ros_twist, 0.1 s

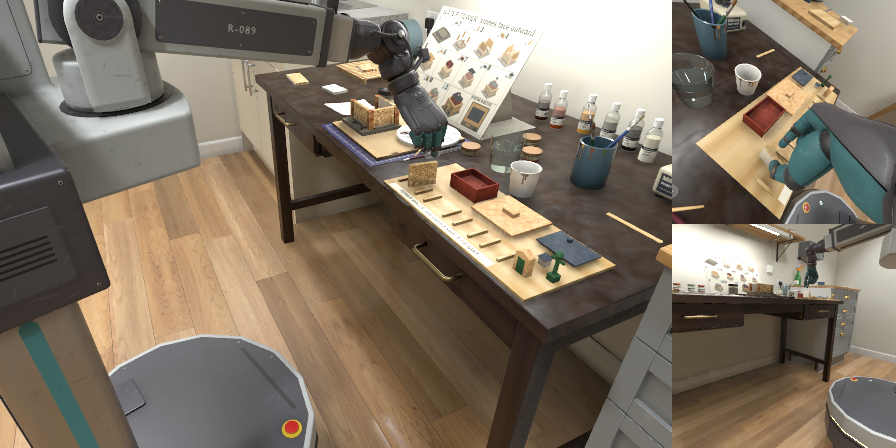R 588 -180 852, 22 13 -97, -7 -99 -15, 8, tips 15 26 121, 16 64 122, 6 36 86, -8 31 78, -18 32 70. Base. Camera -150 -777 1267, 53 65 -54, 77 -64 -2

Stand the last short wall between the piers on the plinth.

twist: {linear: {x: -0.002, y: 0.013, z: -0.002}, angular: {x: -0.21, y: 0.51, z: -0.74}}
gripper: {position: 0.002}
thumb: {thumb_x: 0.000, thumb_y: 0.000, thumb_z: 0.000}
index: {index_x: 0.000, index_y: 0.000, index_z: 0.000}
middle: {middle_x: 0.000, middle_y: 0.000, middle_z: 0.000}
ring: {ring_x: 0.000, ring_y: 0.000, ring_z: 0.000}
little: {little_x: 0.000, little_y: 0.000, little_z: 0.000}
cmd_vel: {linear: {x: 0.000, y: 0.000}, angular: {z: 0.00}}
